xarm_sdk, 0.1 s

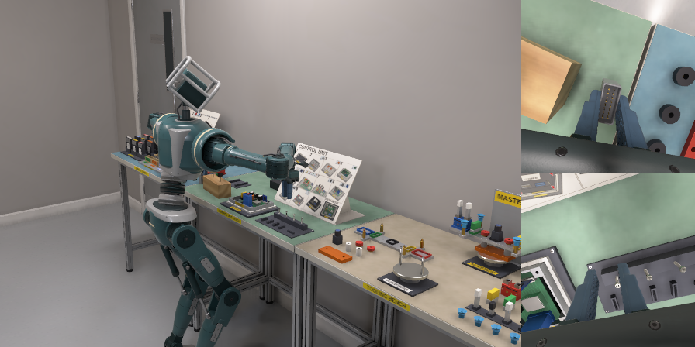R 361 -300 102, 0 0 -100, 1 -100 0, 25. L 269 323 66, -25 -4 -97, -14 99 0, 19. Base. Camera -990 -2175 880, 52 81 -28, 84 -54 0
right.set_servo_cartesian([361.4, -299.9, 102.5, -179.8, -0.2, 0.5])
right.set_gripper_position(192)
left.set_servo_cartesian([268.6, 323.4, 66.3, -179.9, -14.7, -172.2])
left.set_gripper_position(146)
base.move(0.0, 0.0, 0.0)

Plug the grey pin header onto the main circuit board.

left.set_servo_cartesian([277.2, 327.1, 105.3, -180.2, -15.0, -177.7])
left.set_gripper_position(84)
base.move(0.0, -0.1, 0.0)
